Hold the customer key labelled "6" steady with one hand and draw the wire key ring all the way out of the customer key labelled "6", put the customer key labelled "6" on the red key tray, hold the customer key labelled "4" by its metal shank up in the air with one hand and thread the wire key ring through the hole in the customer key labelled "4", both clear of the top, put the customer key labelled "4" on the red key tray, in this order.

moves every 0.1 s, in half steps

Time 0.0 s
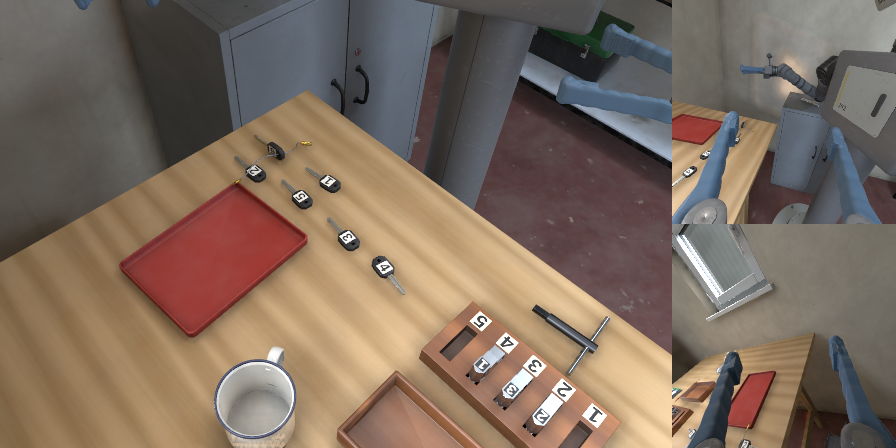C552 R424612439462508408412528539124e476642570 L580604399421510561561501579124e668653409

R500500500500500500460 L500500500500500500460
R502504484501496501460 L489504503500494497460
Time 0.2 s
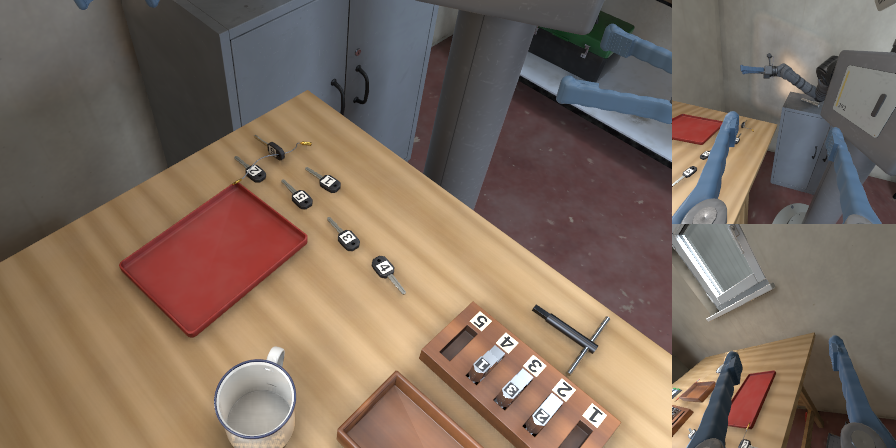C552 R424612439462508408412528539124e476642570 L580604399421510561561501579124e668653409

R507510461503490503460 L472508505500486494460
R515520423504480504500 L449516507499476490460
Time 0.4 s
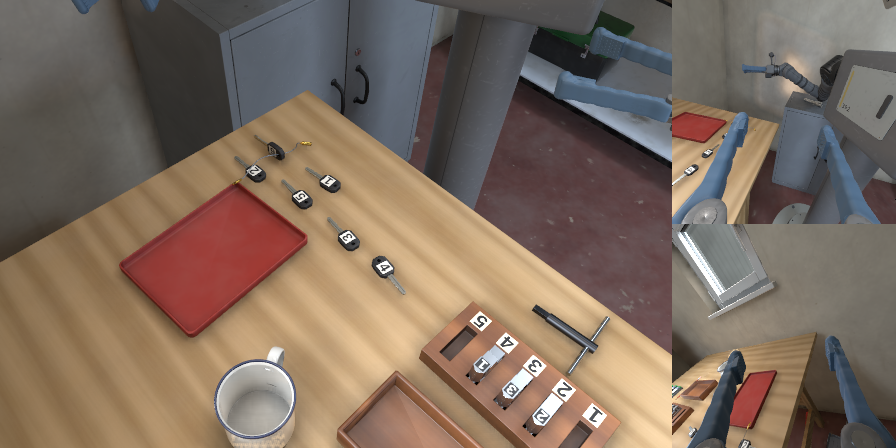C552 R424613436465508407411527536103e475642569 L577605400419512558558500581088e668654410

R524530386506470506460 L432522510498468486460
R531538361507462507460e390446431 L415526512498460480460e477522514
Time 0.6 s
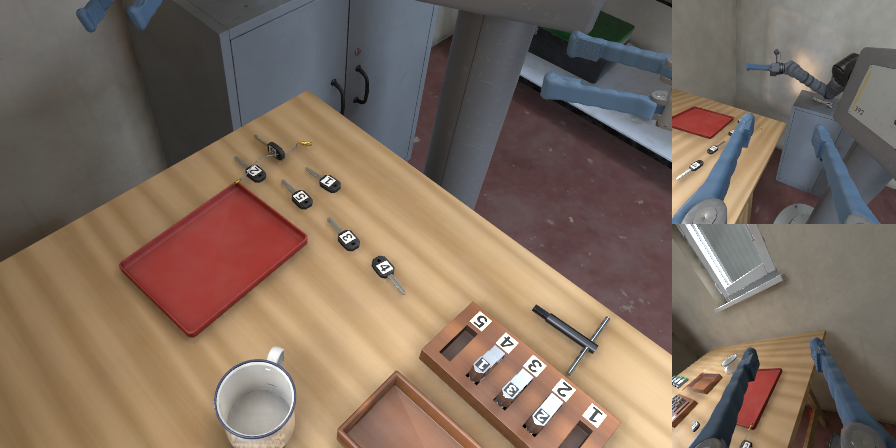C552 R426615427472509404408525529070e469639566 L572607400415515551551498586084e667655411

R538544348505460509460e382434416 L402530513498454477460e470520509
R542548347505460509465e376404410 L395530514498452474460e463516502
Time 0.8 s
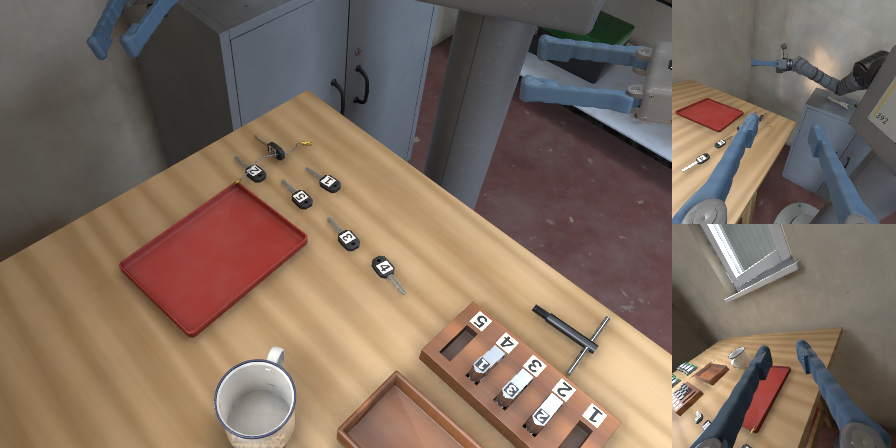C552 R429618415483510402405523519029e460635560 L564609402411522540540495592060e665657412

R549550349504462510500e374374399 L395530514499450473460e459508492
R550550364503464509500e388368397 L403526514501454475473
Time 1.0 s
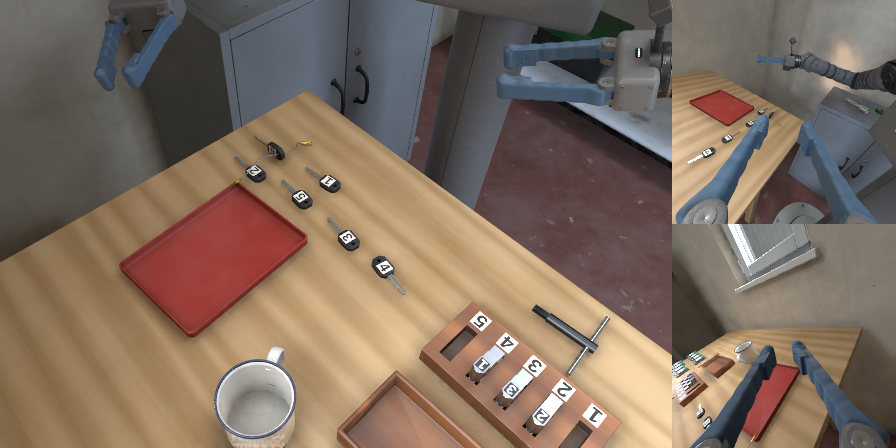C552 R433622403493511401403520509024e450626552 L556612403408529528528493596044e662658411

R548546388504470507500e412386401 L413522513501458477500
R543540412503474506500 L423520512502464479500
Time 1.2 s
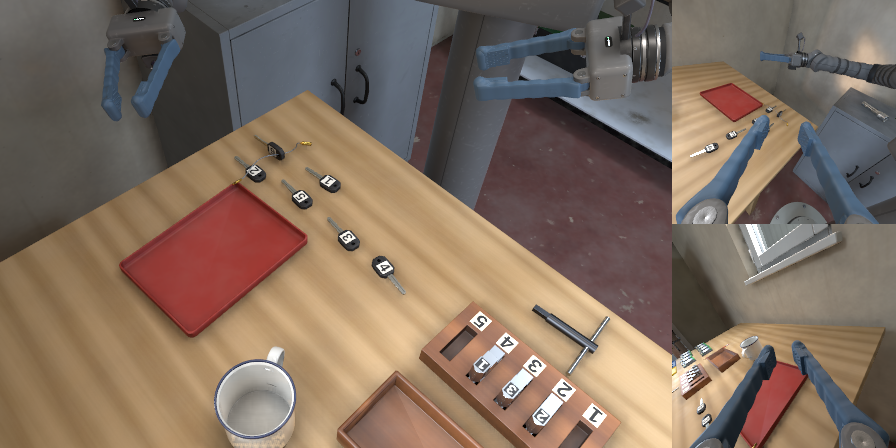C552 R437626394501511401402519501024e442617544 L549614404408534518516491598035e658658409

R537532432504478504500 L422520511503464477500
R534528446504482504500 L418522512504464475500
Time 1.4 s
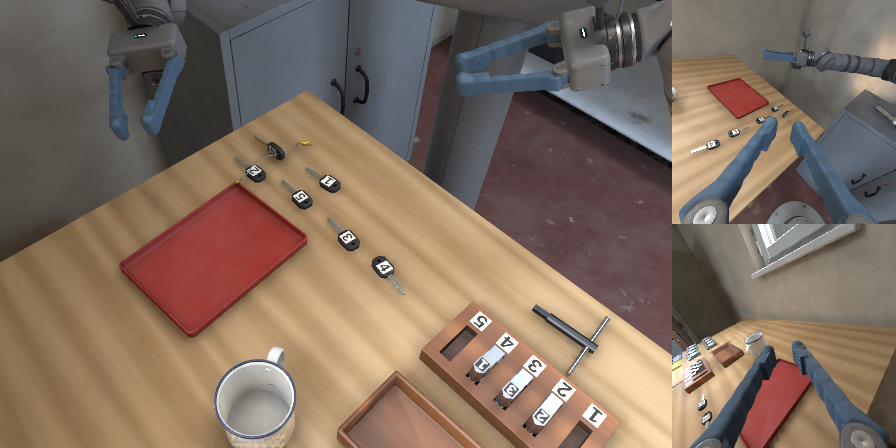C552 R440628388507512401402517495024e438611537 L543615405409540510507490599020e654656407

R528524457504484504500 L408526513506462472500
R525520468503486503500 L402530516506462469500
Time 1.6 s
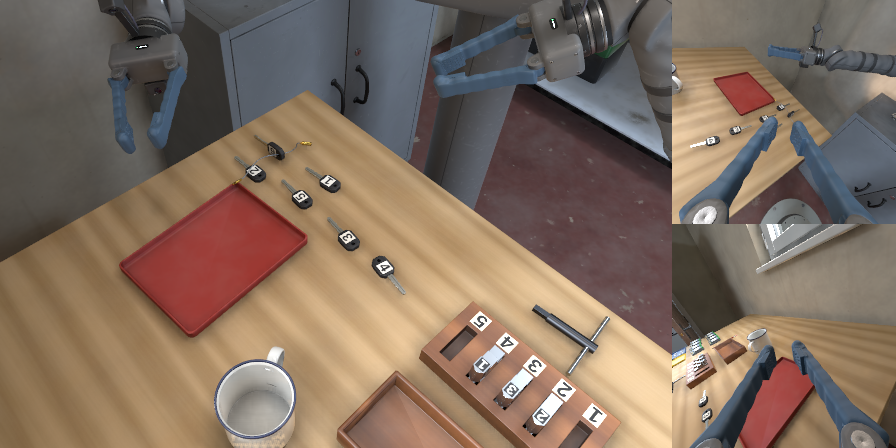C552 R443630385511513401402516491024e435608532 L535617406412547502496488599020e648653402

R522518474503488503500 L401536517506466469500e401422431
R520518478503488503500 L402542516505472473500e413414437
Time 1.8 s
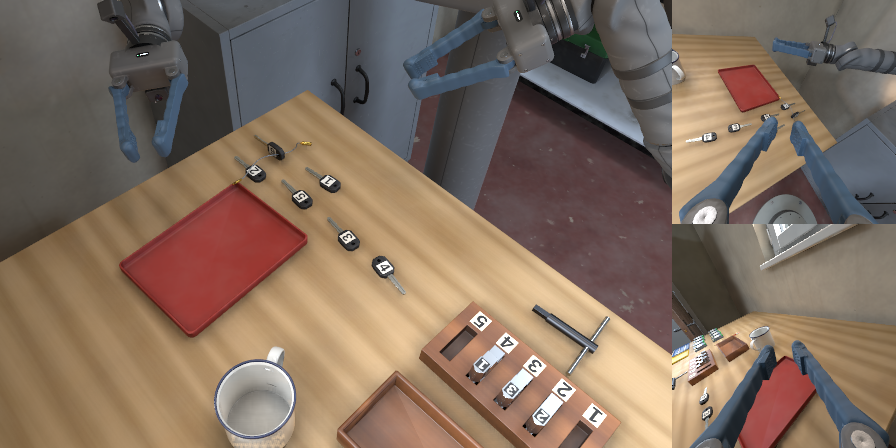C552 R444631383513513402402516489024e434606529 L529619407415552497488487598020e639647397

R526520481506486503500 L409546515505478479500e428420447
R529522481507484504500 L415550515503482483500e439434462
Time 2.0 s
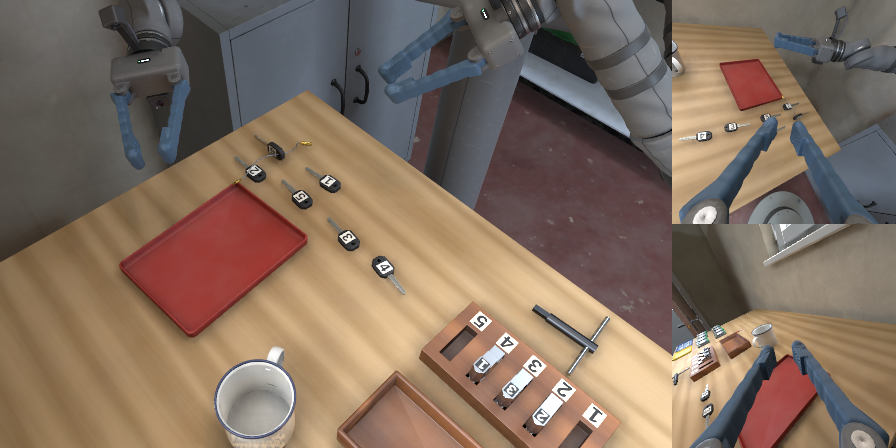C552 R446633381517515403402515485024e433604526 L520624408419559491480486597020e633641392

R536524485508482506500 L420554515503486489500e446448474
R541526491511480506500 L422560516e457462483
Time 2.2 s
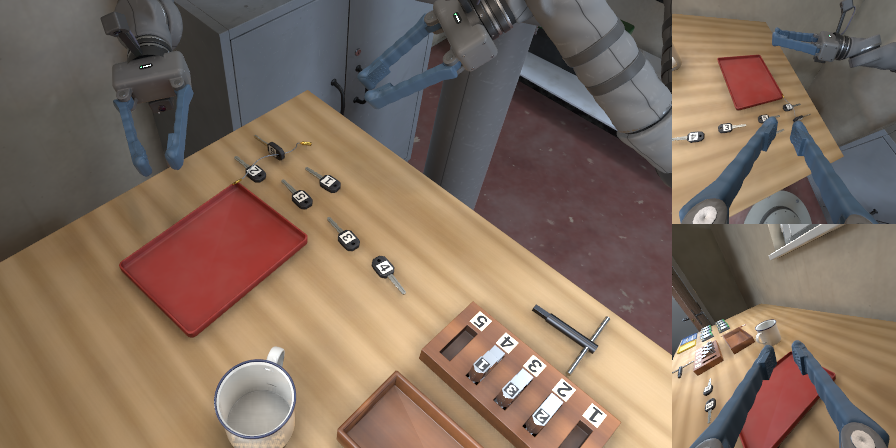C552 R448635380522517404403514481024e433602524 L514628410422561489475486596020e629636390

R548530498514476506500 L426562515500492500500e469464485
R551530510517472509500 L432560515501494504500e479460484
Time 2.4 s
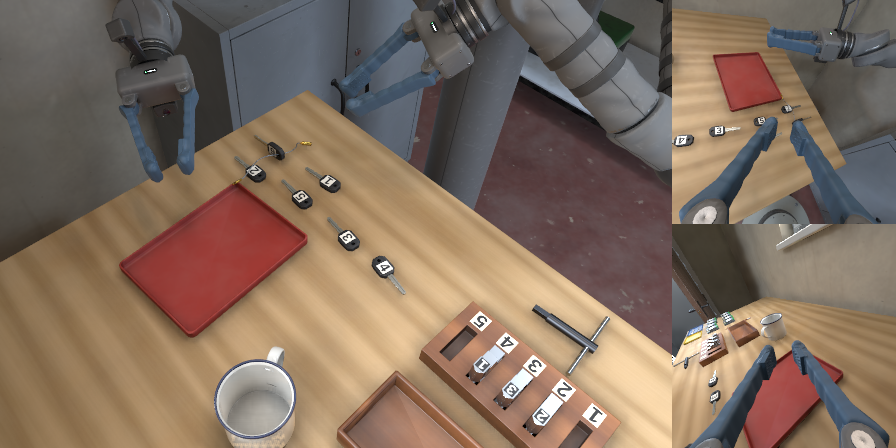C552 R452637379527520406404513475024e432601521 L508633411422561487473486595020e626633389

R553532524521468510500 L442556517e485456481
R553534541527466513500 L450550514504496504500e486456483
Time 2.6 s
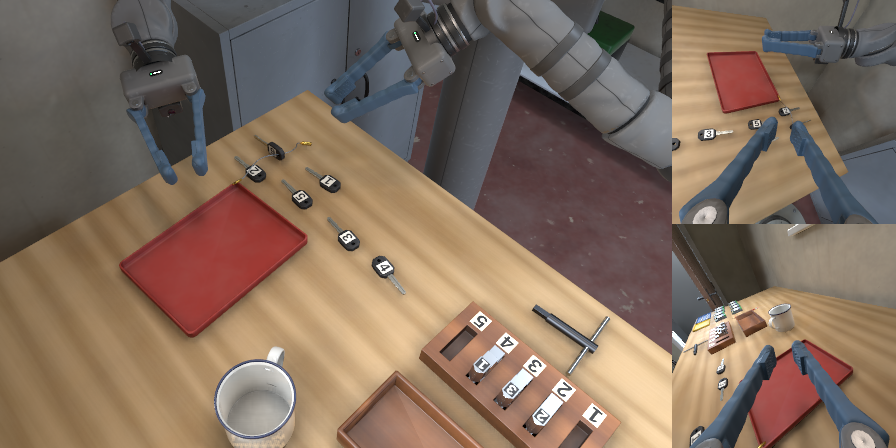C552 R456638380533524409406512469024e432598520 L504636412421560486473486595020e624630387

R552534561529462516500 L457546513506496503500e485460484
R553536585535458519500 L463540513508496503500e483468491
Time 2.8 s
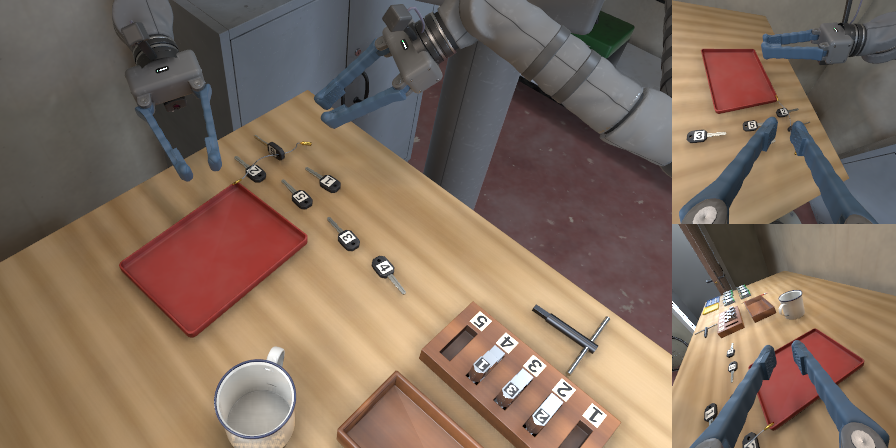C552 R461641386542534416409510459024e432596520 L500640413421560486471484594020e623627386

R552536610540454525500 L464538515510498502500e477482497
R550538634546452531500 L458542520513498499500e466500508
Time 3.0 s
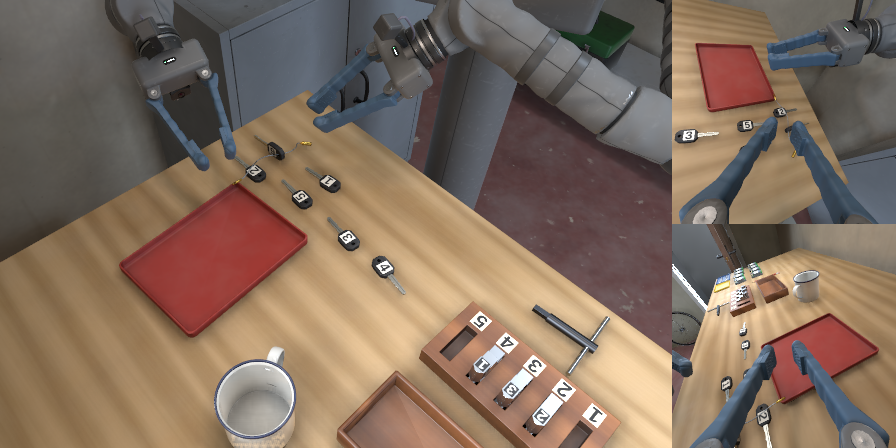C552 R465644394549545426414510449024e432594523 L497643414421560487471481594020e621625386

R544540651547450538500 L451548527514498495500
R535544662545452545500 L448552533517498492500
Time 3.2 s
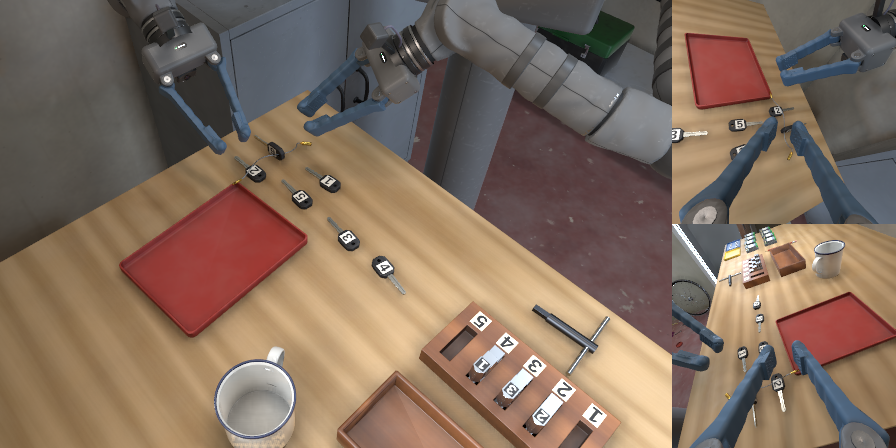C552 R469647406553559439421508439024e433593527 L493647416422561489470478593020e618625386

R528546658541456549500 L451548535519500488500
R520544635533466549500 L458542534520502486500
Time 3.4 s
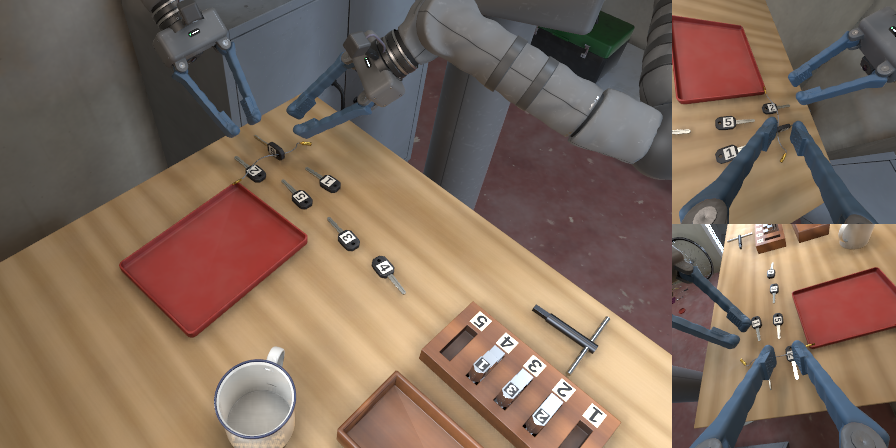C552 R471651419550571451427505431024e434593532 L489651419424564492469474591020e613627388

R513538601524476540500 L467534529517502486500
R505524561513484526500 L478522518513502490500
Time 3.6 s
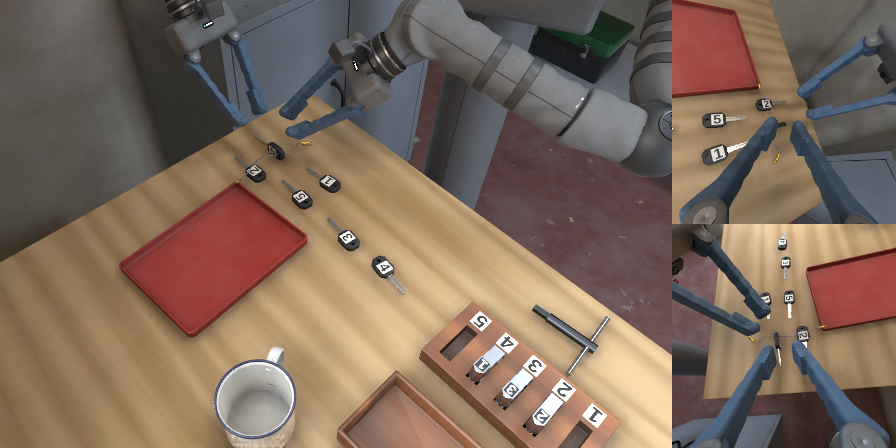C552 R472654426545579459431501427024e435593535 L486654422426567496469471590020e609628390

hold
R503504511503496506500
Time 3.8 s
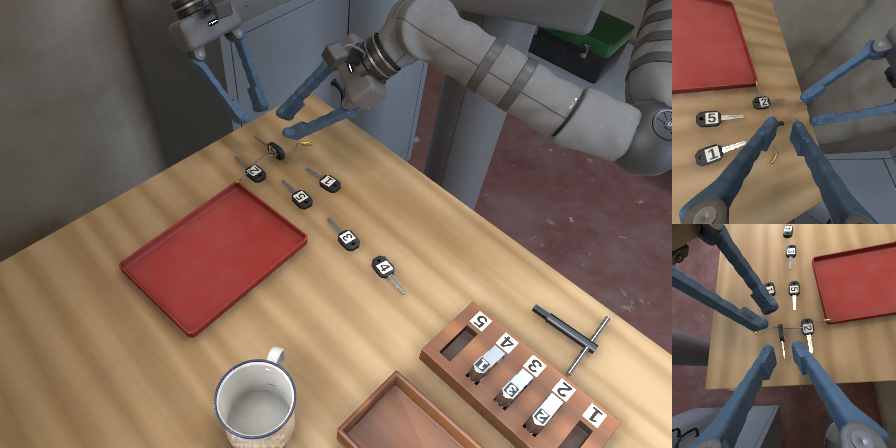C552 R472655429543581461433500426024e435593537 L486654422427568498468469590020e608628391

L499500501
hold
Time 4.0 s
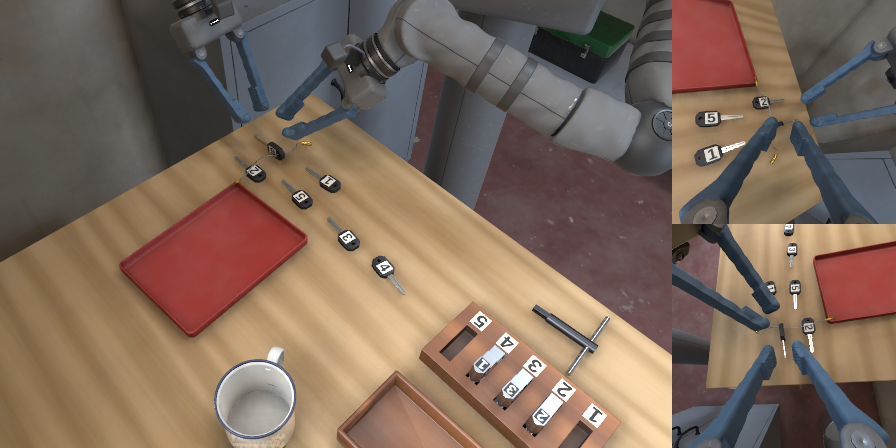C552 R472655429543582461433500426024e435593537 L486654422427568498469469590020e608628391

hold
R504516499
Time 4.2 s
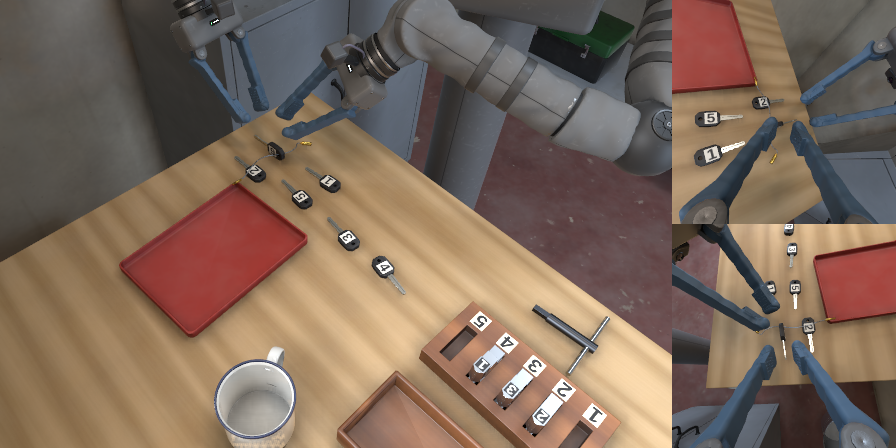C552 R472655429542582461433500426024e435593537 L485654422427568498469469590020e608628391

R509534495500502500500
R512550492500504500500
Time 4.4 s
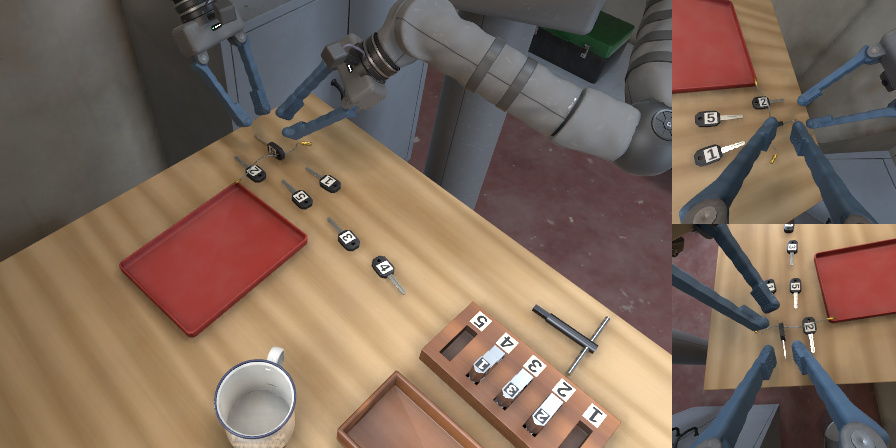C552 R473657428542582461433500426024e435593536 L485654422427568498469469590020e608628391

R513556490
R511552495500504500500
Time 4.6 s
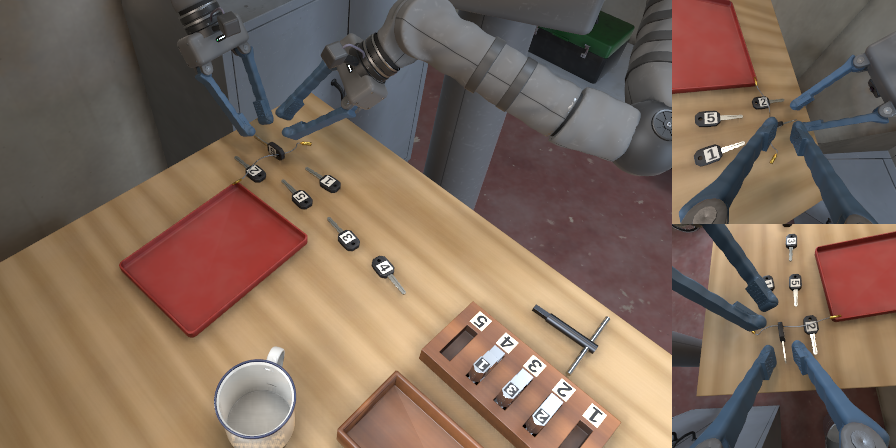C552 R474662428542582461432500427024e434593535 L485654422427568498469469590020e608628391

R507544496
R504532499
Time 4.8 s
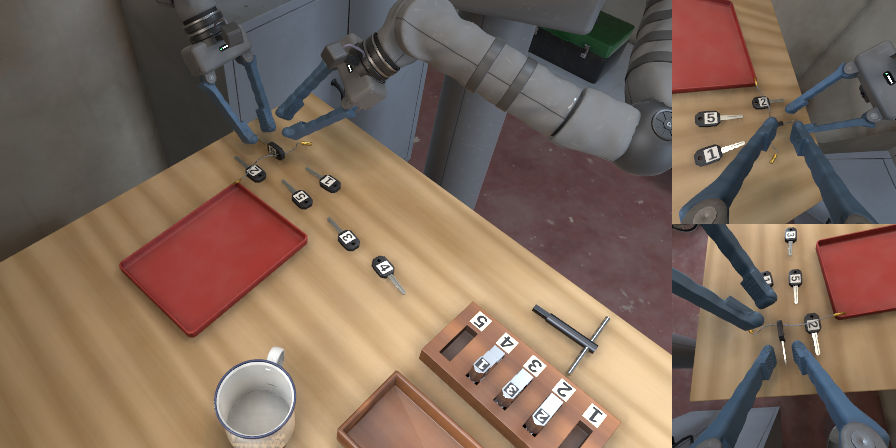C552 R475665427542582461431500427024e434593534 L485654422427568498469469590020e608628391

R501520499
R500512500
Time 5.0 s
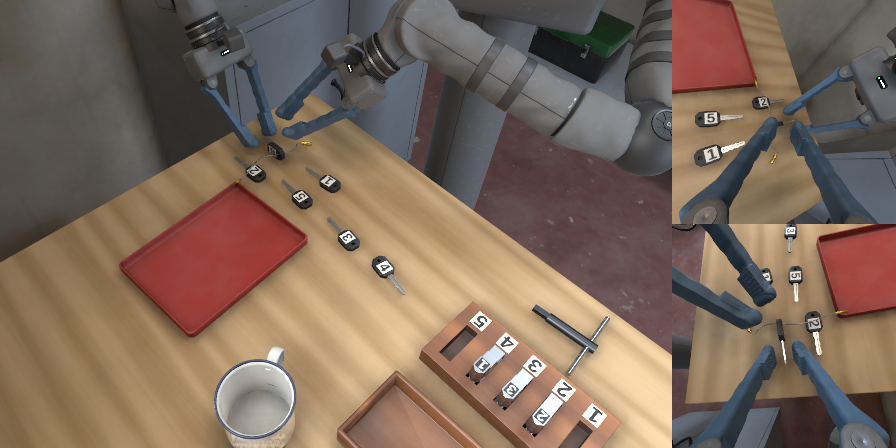C552 R475667427542582460431500427024e434594533 L485654422427568498469469590020e608628391

hold
hold
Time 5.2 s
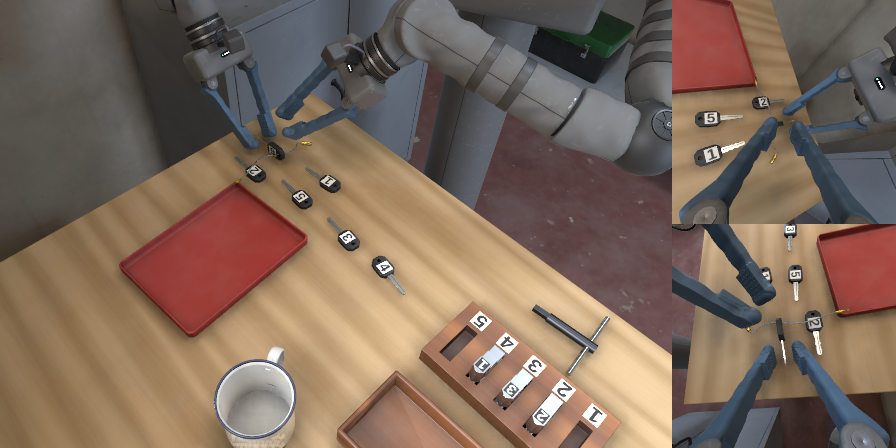C552 R475667427542582460431500427024e434594533 L485654422427568498469469590020e608628391

R500500500500500500476
hold
hold
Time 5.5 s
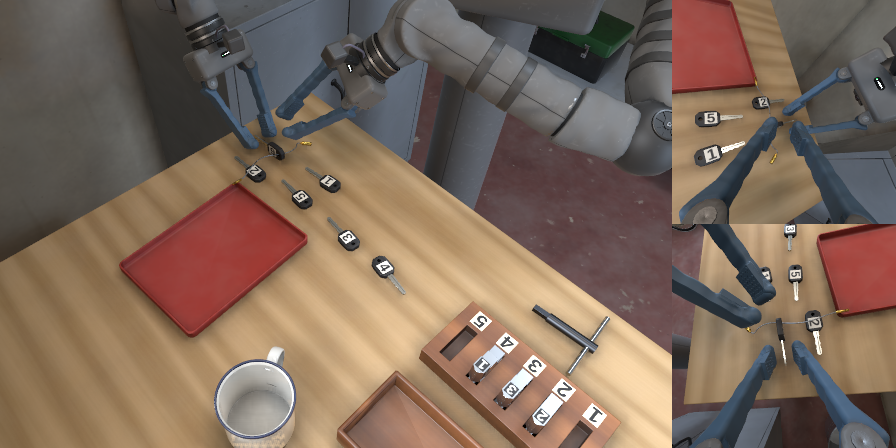C552 R475667427542582460431500427024e434594533 L485654422427568498469469590020e608628391

hold
hold
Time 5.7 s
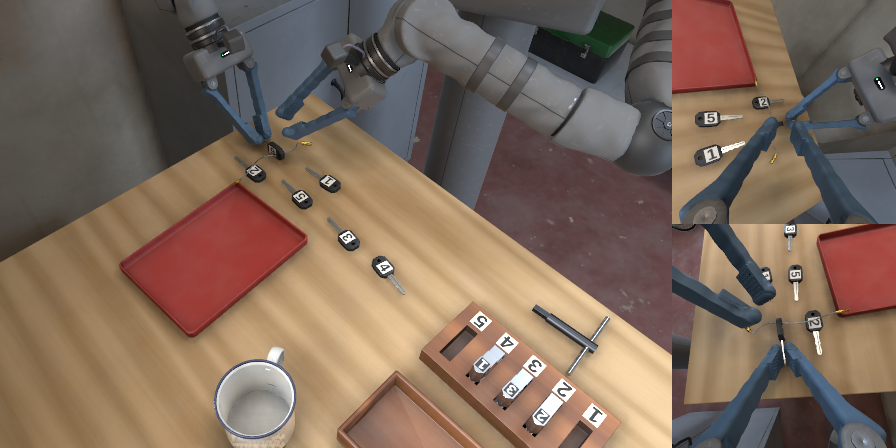C552 R475667427542582460431500427001e434594533 L485654422427568498469469590020e608628391

hold
hold
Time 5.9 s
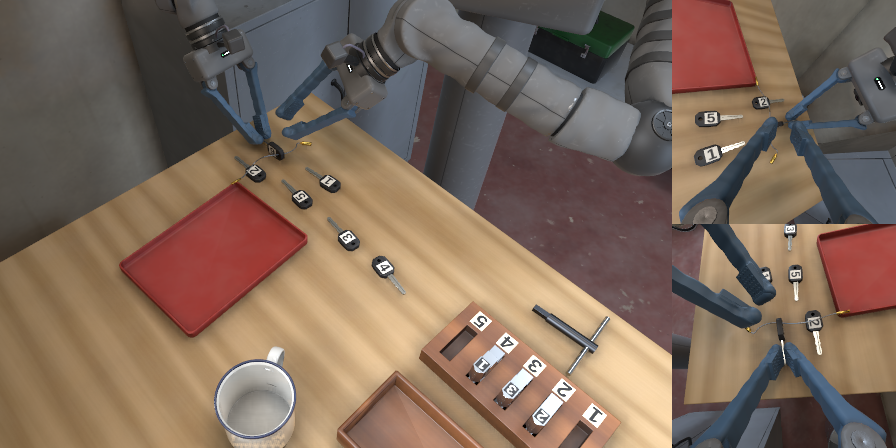C552 R475667427542582460431500427001e434594533 L485654422427568498469469590020e608628391

hold
R494500494
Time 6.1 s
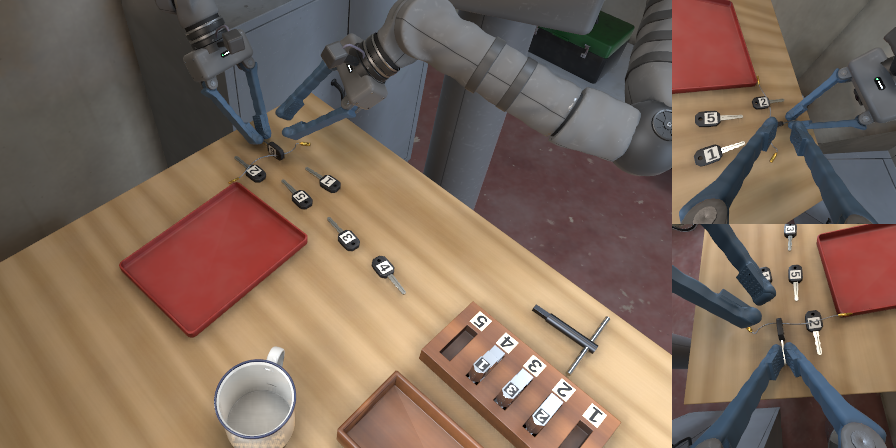C552 R475667427542582460431500427001e434594533 L485654422427568498469469590020e608628391

R490500490
R486500485
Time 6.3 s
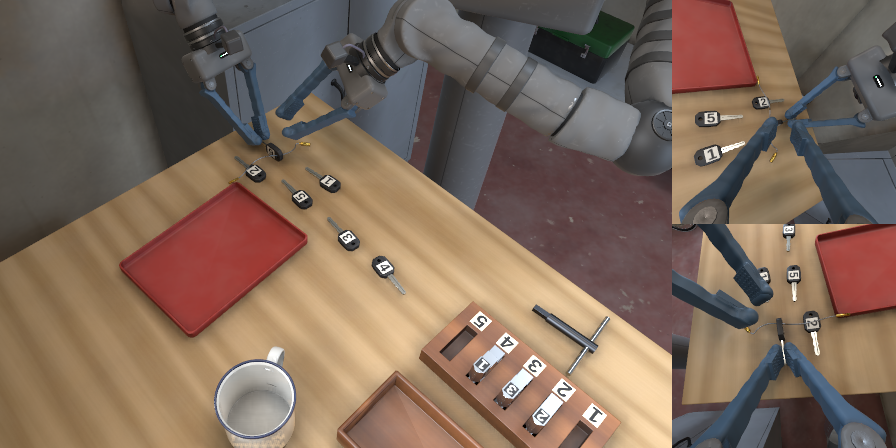C552 R474667426542582460431500427001e434594532 L485654422427568498469469590020e608628391

R486498485500502500500
R489488494500510500500
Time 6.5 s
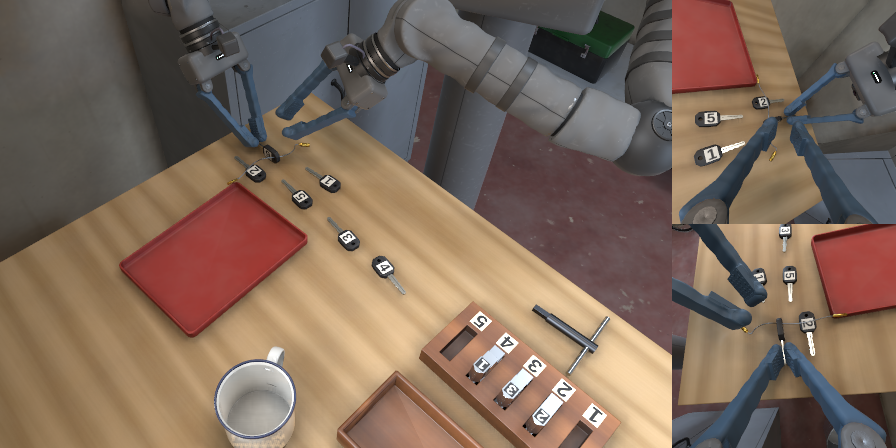C552 R473667425541582460431500428001e434594531 L485654422427568498469469590020e608628391

R490478504500518500500
R493472515500530500500
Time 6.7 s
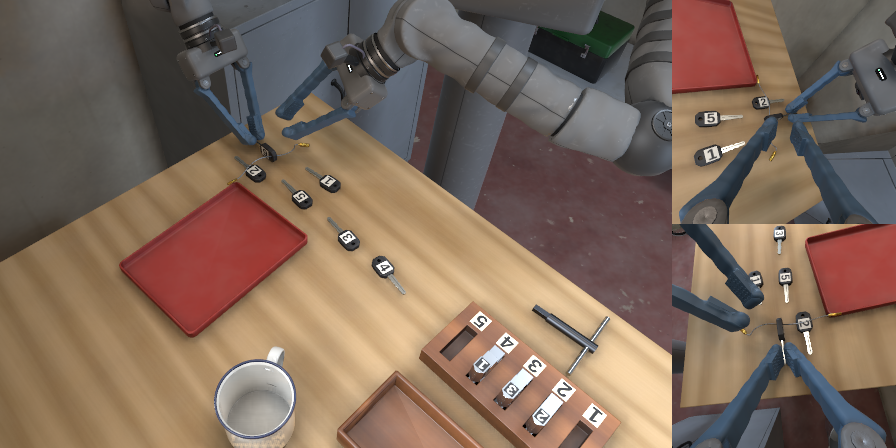C552 R472665426539582458427500431001e434593533 L485654422427568498469469590020e608628391

R494476522500538500500
R495484527500544500500
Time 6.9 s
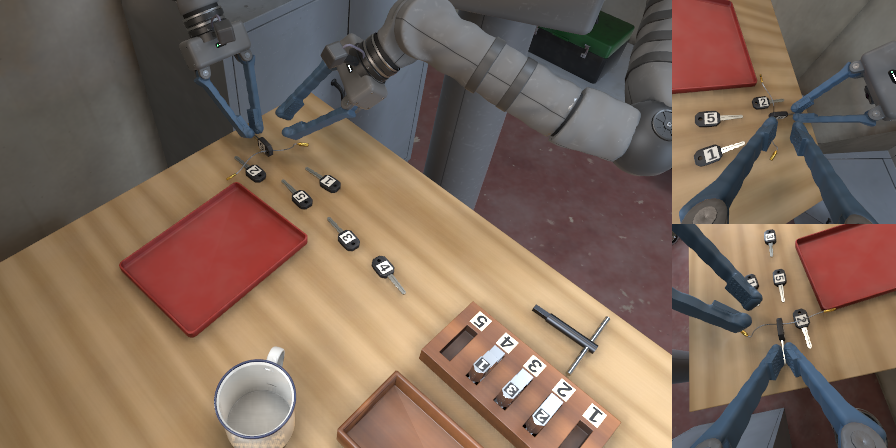C552 R472664427534582454420500440001e435593537 L485654422427568498469469590020e608628391

R496492528500546500500
R496496528500544500500
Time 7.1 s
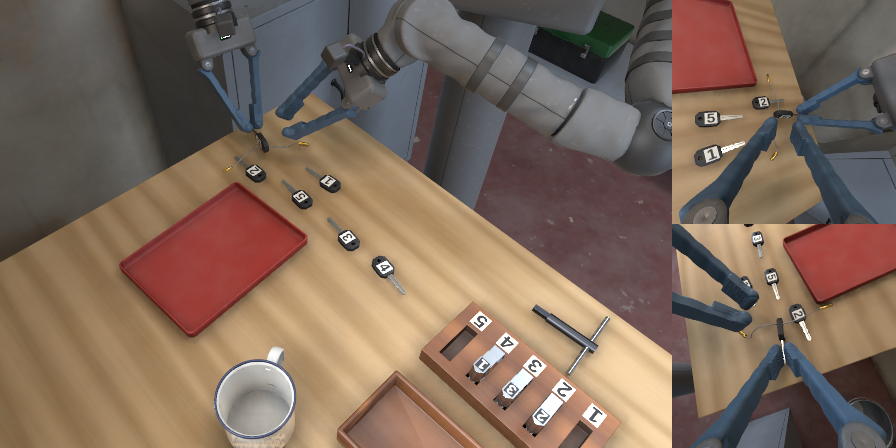C552 R471663429530582451415500447001e437593541 L485654422427568498469469590020e608628391

R499498525499540499500
R500498517499528499500
